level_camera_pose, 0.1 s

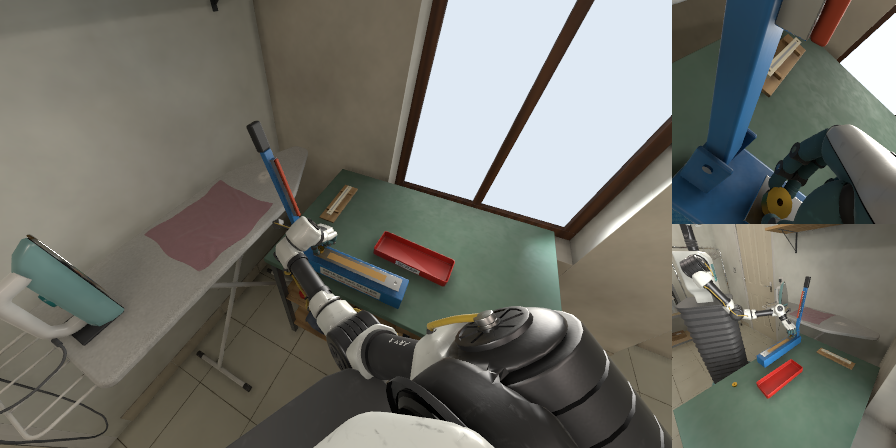R -55 695 545, 0 100 0, 41 0 91, 20, tips 16 29 124, 24 63 125, 6 64 125, -9 40 60, -21 39 55. Base. Head -33 46. Camera 792, 0 72 69, 100 0 0
R486674386500600500541500591020t500500500i500500500m500500500r500500500l500500500 B500500500 E500500

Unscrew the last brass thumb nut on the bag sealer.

R486674386500600500497500600005t500512497i499494498m500493497r500500499l501501498
